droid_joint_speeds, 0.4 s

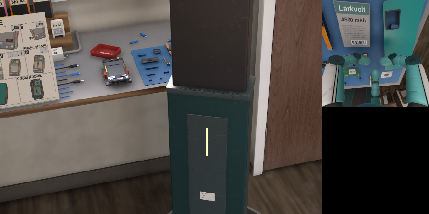R joints -17 1 97 32 -88 107, 379 134 32, 2 -11 -99, 1 -99 11, 24, tips 0 -22 137, 17 10 136, -17 10 136. Torso joints 821. Base. Camera -1395 -237 979, 80 24 -55, 26 -96 -5

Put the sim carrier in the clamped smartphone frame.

[-0.01, -0.12, 0.08, 0.15, 0.22, 0.19, 0.87, 0.000, 0.006, -0.002, -0.006, -0.004, -0.004, 0.006, -0.004, -0.004, 0.000, 0.000, 0.000, 0.000]
